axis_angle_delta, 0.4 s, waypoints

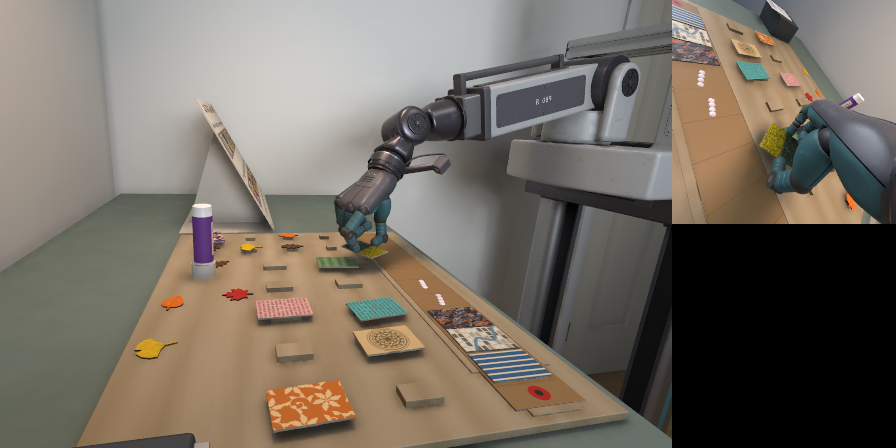R 630 114 892, 2 1 -100, 89 45 2, 16, tips 16 22 105, 17 74 105, 7 33 76, -8 29 69, -17 31 61. Base. Camera 908 666 1100, -36 -90 -26, -93 36 5

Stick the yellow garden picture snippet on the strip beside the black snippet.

position: -1.7 7.0 0.0; rotation: 0.02 0.00 1.00 25.5; gripper: 0.1; thumb: 0.0 0.3 -0.1; index: 0.0 -0.3 -0.1; middle: 0.0 0.0 0.0; ring: 0.0 0.0 0.0; little: 0.1 0.0 0.1
